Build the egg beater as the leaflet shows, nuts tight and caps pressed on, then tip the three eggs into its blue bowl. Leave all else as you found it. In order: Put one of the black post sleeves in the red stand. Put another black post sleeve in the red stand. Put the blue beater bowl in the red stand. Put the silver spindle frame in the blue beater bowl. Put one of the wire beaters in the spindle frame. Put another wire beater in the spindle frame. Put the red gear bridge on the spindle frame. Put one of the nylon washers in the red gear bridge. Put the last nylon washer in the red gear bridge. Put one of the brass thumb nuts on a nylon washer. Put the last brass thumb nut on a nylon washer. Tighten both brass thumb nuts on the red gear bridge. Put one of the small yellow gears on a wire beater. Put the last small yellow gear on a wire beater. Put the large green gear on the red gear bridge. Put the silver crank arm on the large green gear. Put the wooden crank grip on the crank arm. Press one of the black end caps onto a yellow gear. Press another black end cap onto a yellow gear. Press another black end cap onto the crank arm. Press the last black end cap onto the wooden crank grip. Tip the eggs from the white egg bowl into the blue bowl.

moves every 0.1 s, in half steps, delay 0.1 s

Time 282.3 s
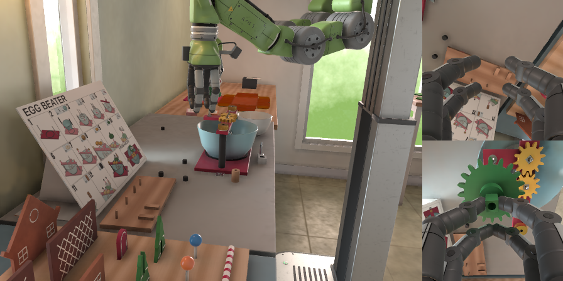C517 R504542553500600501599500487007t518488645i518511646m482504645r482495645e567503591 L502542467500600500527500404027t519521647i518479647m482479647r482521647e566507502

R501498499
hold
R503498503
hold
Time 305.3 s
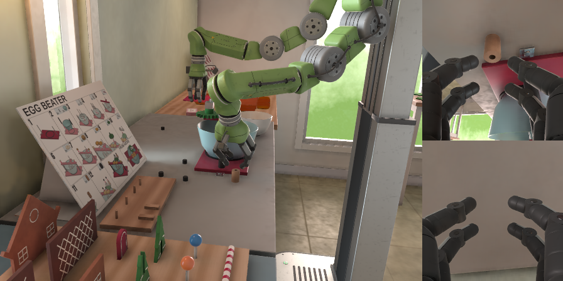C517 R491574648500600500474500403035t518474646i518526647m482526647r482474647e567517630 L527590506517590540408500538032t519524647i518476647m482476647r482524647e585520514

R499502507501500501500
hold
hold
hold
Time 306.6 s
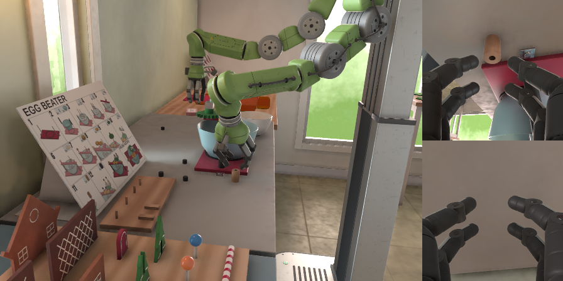C517 R490575650500600500474500403035t518474646i518526647m482526647r482474647e565516632 L527592507517590540408500538032t519524647i518476647m482476647r482524647e585517514

L508528512
L506524511
L506516508
L505510507
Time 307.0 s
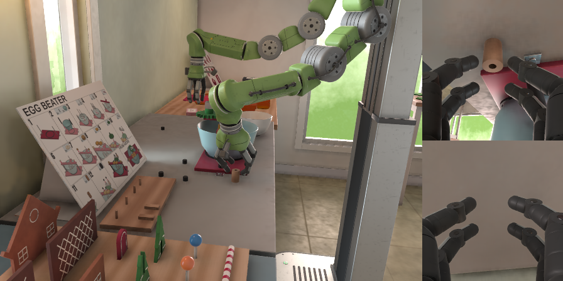C517 R490575650500600500474500403035t518474646i518526647m482526647r482474647e565516632 L528597509517590540408500538032t519524647i518476647m482476647r482524647e585520515

L503506503
hold
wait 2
Lt500495500i500505500m500505500r500494500
hold
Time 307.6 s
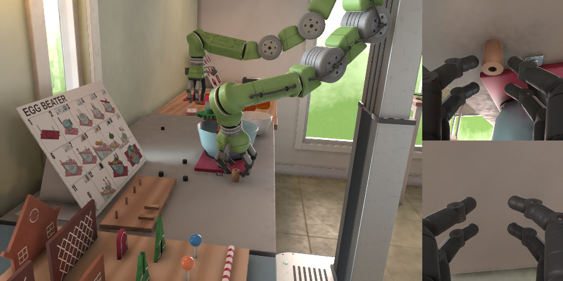C517 R490575650500600500474500403035t518474646i518526647m482526647r482474647e565516632 L528598510517590540408500538032t519524647i518476647m482476647r482524647e586520515

Lt500495500i500505500m500505500r500494500
Lt500495500i500505500m500505500r500494500
Lt500495500i500505500m500505500r500494500
Lt500501500i500501500m500505500r500494500
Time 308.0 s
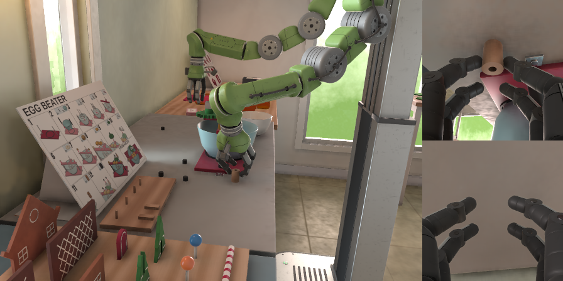C517 R490575650500600500474500403035t518474646i518526647m482526647r482474647e565516632 L528598510517590540408500538022t519518647i518481647m482482647r482516647e586520515

Lt500501500m500505500r500494500
Lm500505500r500494499
Lm500506499r500494499
Lm500506500r500494500
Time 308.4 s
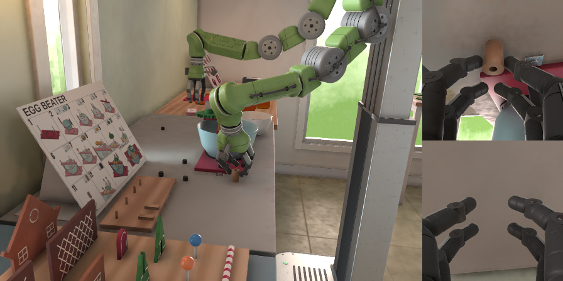C517 R490575650500600500474500403035t518474646i518526647m482526647r482474647e565516632 L528598510517590540408500538023t519519647i518481647m482488647r482509647e586520515

Lm500505500
Lm500505500
Lt500493498i500509497m500507497r500493496
Lt500485494i500521491m500518490r500481489
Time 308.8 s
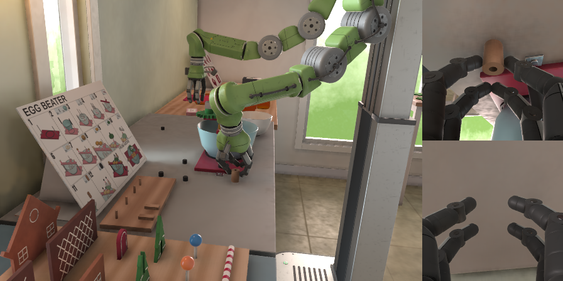C517 R490575650500600500474500403035t518474646i518526647m482526647r482474647e565516632 L528598510517590540408500538023t519519647i518481647m482492647r482506648e586520515

Lt500477490i500531485m500528482r500471481
Lt500477489i500532484m500529481r500470480
L501490501t500477489m500529481
L501472501i500531484
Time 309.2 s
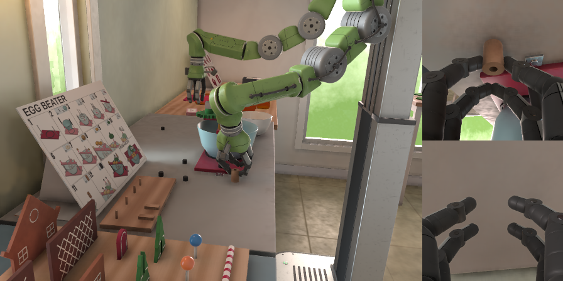C517 R490575650500600500474500403035t518474646i518526647m482526647r482474647e565516632 L528598510517590540408500538017t519517646i518484646m482494646r482504646e586520515

L497458497
L487452494
L473440492
L454420491500500500500
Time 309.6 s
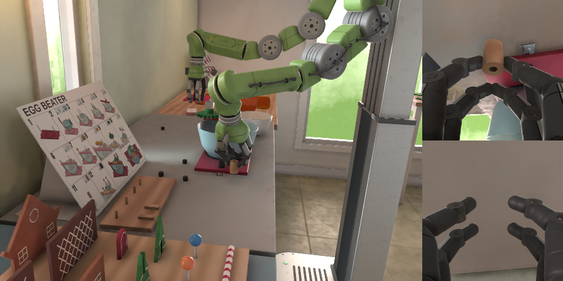C517 R490575650500600500474500403035t518474646i518526647m482526647r482474647e565516632 L526590509517590540408500538017t519516646i518484646m482494646r482504646e586518515

L442404499500496500500
L439398515500486500500
L446404540499478501500
L454412563499474501500
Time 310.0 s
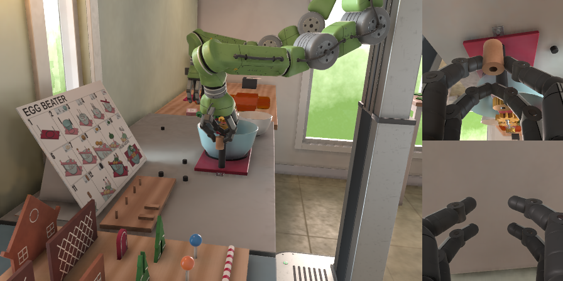C517 R490576650500600500474500403035t518474646i518526647m482526647r482474647e565516632 L514570510514590541405500532017t519516646i518484646m482494646r482504646e578511513

L465424587500470500500
L473436602500468500500
L482450610499466501500e513508528
L487456614499464501500e517510529
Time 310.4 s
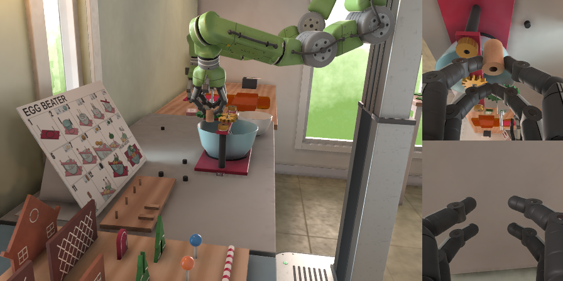C517 R490575650500600500474500403035t518474646i518526647m482526647r482474647e566516631 L507556529504591541401500511017t519516646i518484646m482494646r482504646e578510517

L491458618499464501500
L494460618499466501500
L495462619500466503500
L497464618501468501500
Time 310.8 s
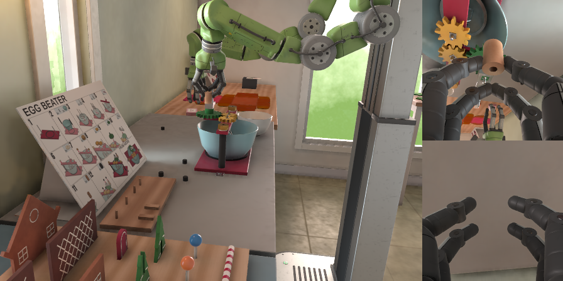C517 R490575650500600500474500403035t518474646i518526647m482526647r482474647e565517632 L504547553493592538401499486017t519516646i518484646m482494646r482504646e581513522

L501464616501470501500
L499464612500474503500
L500470596500480503500
L501478574
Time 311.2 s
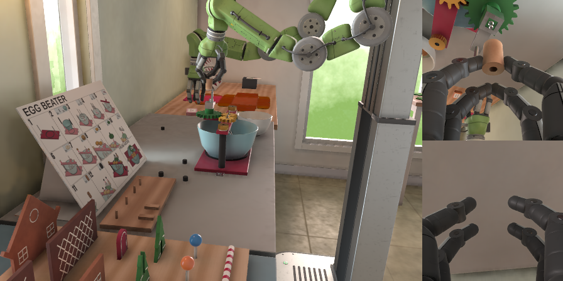C517 R490575650500600500474500403035t518474646i518526647m482526647r482474647e565517631 L503540577485592536406497466017t519516646i518484646m482494646r482504646e579514529

L501486544501496501500
L501494517
L501498501
L503498497501500499500
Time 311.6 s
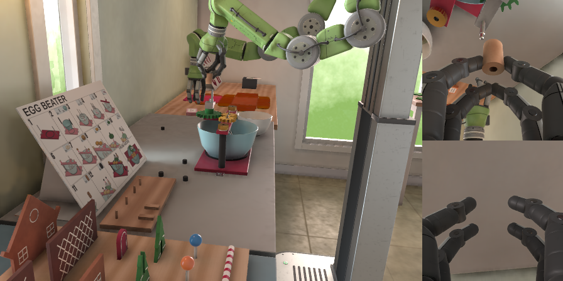C517 R490576650500600500474500403035t518474646i518526647m482526647r482474647e565517631 L503538586483592535407497463017t519516646i518484646m482494646r482504646e577514533

hold
hold
L509506505
L516514512
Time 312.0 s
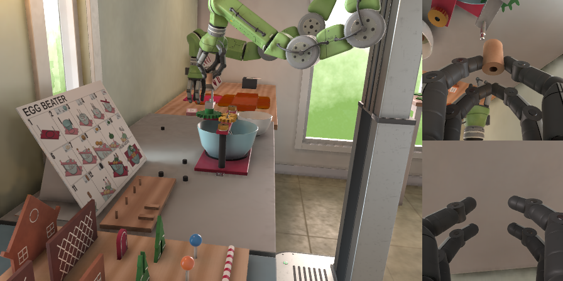C517 R490575650500600500474500403035t518474646i518526647m482526647r482474647e565517632 L503538585483592536407498463017t519516646i518484646m482494646r482504646e576514533

L519520515
L516522512
L510518507
L506514500
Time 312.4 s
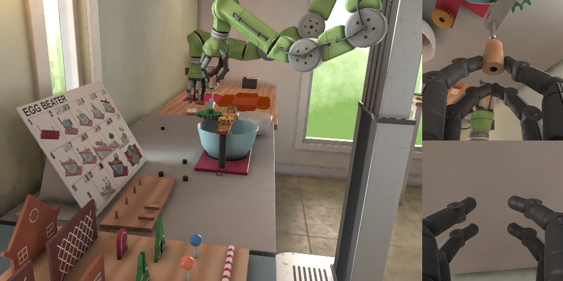C517 R490575650500600500474500403035t518474646i518526647m482526647r482474647e565517632 L506542589484592536407498463017t519516646i518484646m482494646r482504646e579516533

L503512497
L500510497
L501508499
L503508497
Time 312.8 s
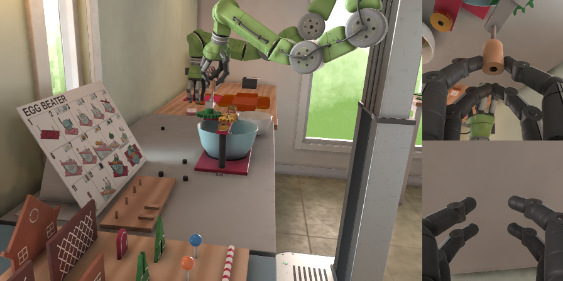C517 R490576650500600500474500403035t518474646i518526647m482526647r482474647e565517632 L506545588484592536407498463017t519516646i518484646m482494646r482504646e579517533

hold
hold
hold
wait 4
L504508498
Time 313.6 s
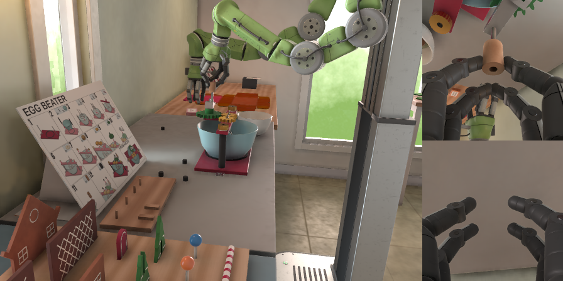C517 R490576650500600500474500403035t518474646i518526647m482526647r482474647e565517632 L506546588484592536407498463017t519516646i518484646m482494646r482504646e580517532

L503518497
L503526497
L503530497
L503530497e510504495
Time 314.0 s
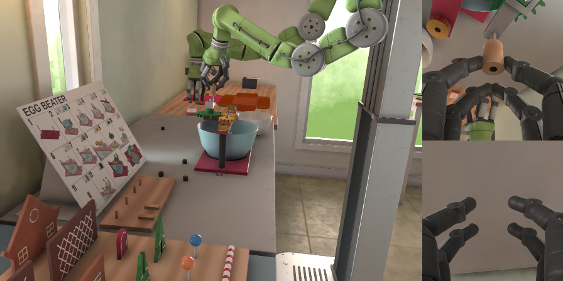C517 R490575650500600500474500403035t518474646i518526647m482526647r482474647e565517632 L506550588484592536407498463017t519516646i518484646m482494646r482504646e581519532

L501526496
L503520497
L503514497
hold
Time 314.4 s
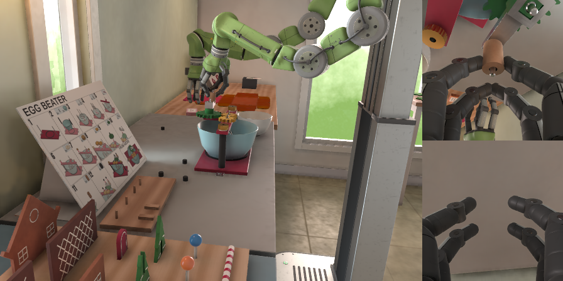C517 R490576650500600500474500403035t518474646i518526647m482526647r482474647e565516632 L506555588484592536407498463017t519516646i518484646m482494646r482504646e582520531

hold
L503500500
hold
hold
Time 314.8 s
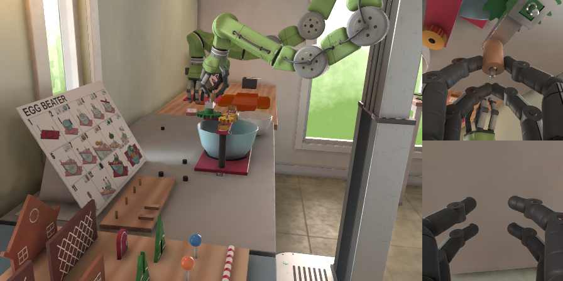C517 R490576650500600500474500403035t518474646i518526647m482526647r482474647e565516632 L506555588484592536407498463017t519516646i518484646m482494646r482504646e582520531

L501500499t500482492i500524489m500522487r500477486
Lt500494497i500509497m500508496r500492496
Lt500501500i500499500m500499500r500501500
L503498497t500501500i500499500m500499500r500501500
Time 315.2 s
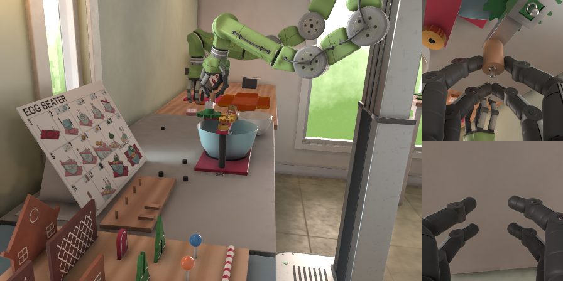C517 R490575650500600500474500403035t518474646i518526647m482526647r482474647e565516632 L506555588484592536407498463018t519517646i518483646m482493646r482505646e582520531

L505486491t500501500i500499500m500499500r500501500
L505472486t500502500i500499500m500499500r500502500
L497468476500498500500t500506500i500495500m500494500r500507500
L482476463497494497500t500508500i500492500m500486500r500515500
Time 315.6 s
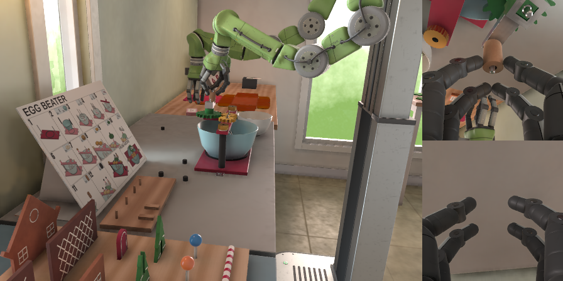C517 R490576650500600500474500403035t518474646i518526647m482526647r482474647e565516632 L507552586483592536407498463023t519520647i518481646m482491646r482507646e583519531

L461484444494484492500t500505500i500494500r500515500
L445492427492474485500t499500500i500498500m500490500
L437508417489462479500t500497500i500501500
L434526414483454477500t500498500
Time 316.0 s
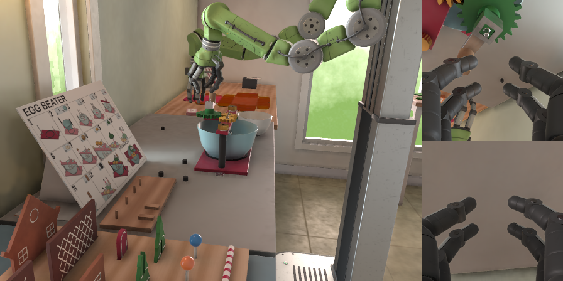C517 R490575650500600500474500403035t518474646i518526647m482526647r482474647e565516632 L498550573486594530413503451034t518525647i518475647m482478646r482522646e577516530

L439548418480450477500
L445564427479448481500
L452578433478448483500
L460586437478450486500
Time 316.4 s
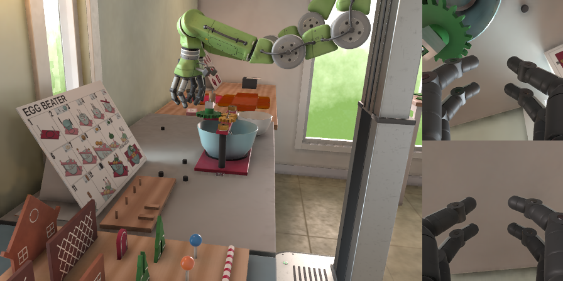C517 R490576650500600500474500403035t518474646i518526647m482526647r482474647e566516631 L485561557494599513437507423032t518524647i518476646m482476646r482523646e564513531

L470596444481458491500
L480602450486468495500
L496602459491482498500
L511596467
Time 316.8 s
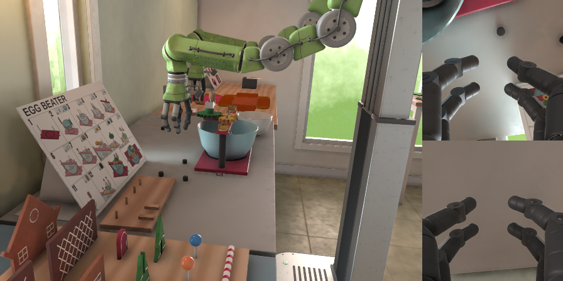C517 R490576650500600500474500403035t518474646i518526647m482526647r482474647e566517631 L479581545501600501461501408032t518524647i518476646m482476646r482523646e556515530

L520578478
L521552489
L514526496
hold
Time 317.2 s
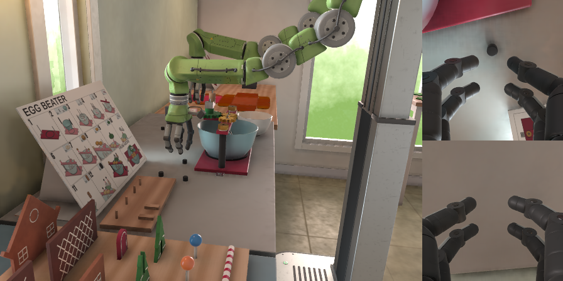C517 R490575650500600500474500403035t518474646i518526647m482526647r482474647e566517631 L482595541500600500462500408032t518524647i518476646m482476646r482523646e557520529

hold
hold
hold
L503510500t500497500i500502500m500502500r500498500
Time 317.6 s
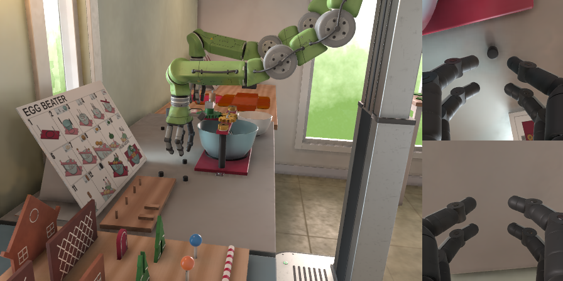C517 R490576650500600500474500403035t518474646i518526647m482526647r482474647e566516631 L482596541500600500462500408032t518524647i518476646m482476646r482523646e558521529

L503520500t500497499i500504499m500504499r500496499
L503528500t500490497i500514496m500514496r500486496
L501528499t500499500i500501500m500501500r500499500
L501524499t500493498i500509497m500509497r500491497
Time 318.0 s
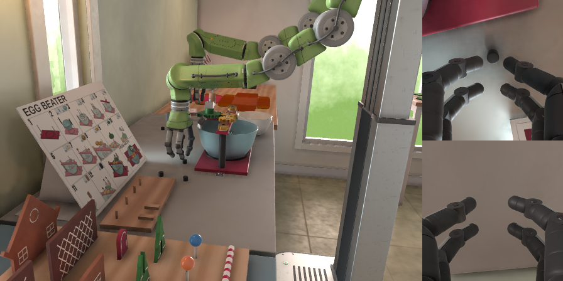C517 R490575650500600500474500403035t518474646i518526647m482526647r482474647e566516631 L482601541500600500462500408017t518517645i518484644m482484644r482515644e557521529

L501516499t500503502i500495502m500495502r500505502
L500508500i500496502m500496502
L503506500
hold
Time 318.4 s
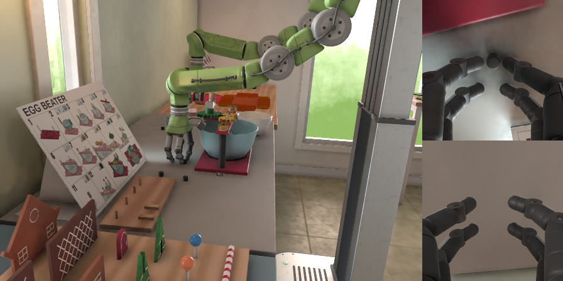C517 R490576650500600500474500403035t518474646i518526647m482526647r482474647e566516631 L482604541500600500462500408022t518519647i518481646m482481646r482518646e556522529

hold
hold
Lt500494500i500505500m500505500r500496500
hold
Lt500494500i500505500m500505500r500496500
